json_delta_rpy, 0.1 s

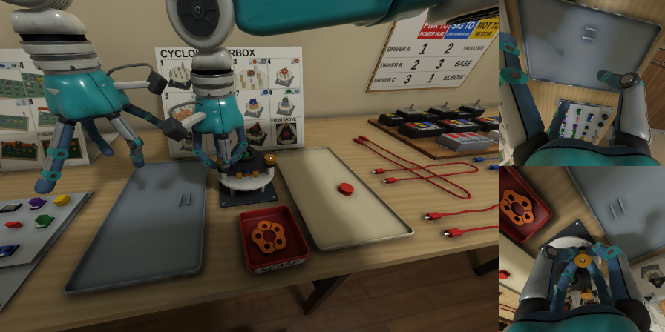R 428 -10 97, 1 0 -100, 99 16 1, 19, tips 0 -15 122, 17 0 123, 0 17 123, -15 0 123. L 428 156 131, 0 1 -100, -57 -82 -1, 62, tips 0 37 123, 96 0 108, 0 -38 123, -95 0 110. Base. Head -10 38. Camera 162 -15 291, 77 -14 -62, -18 -98 0

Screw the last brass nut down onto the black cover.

{"right": {"position": {"x": 0.3, "y": 0.6, "z": 0.5}, "rotation": {"roll": 0.3, "pitch": 0.1, "yaw": -11.7}, "grip": 0.03, "index": {"index_x": 0.1, "index_y": 0.5, "index_z": 0.9}}}
